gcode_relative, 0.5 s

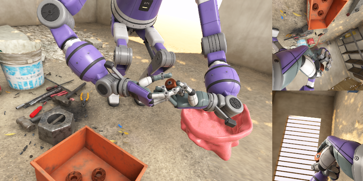R 533 -25 453, 5 89 46, 98 4 -19, 28, tips 15 17 125, 15 77 126, 6 43 74, -10 40 66. L 532 -15 438, -6 -73 68, 42 60 68, 14, tips 15 -28 124, 16 -68 124, 6 -45 63, -10 -43 56. Camera 881 -257 652, -80 29 -52, 24 96 16

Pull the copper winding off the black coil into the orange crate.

T1 G91 G1 X-1.2 Y9.8 Z-5.6 A0.0 B0.0 C0.0 S24.6
T1 M100 (thumb) 0.0 0.7 0.0
T1 M100 (index) 0.1 -0.8 0.0
T1 M100 (ring) 0.0 0.0 0.6
T2 G91 G1 X0.0 Y0.0 Z0.0 A0.0 B0.0 C0.0 S0.0
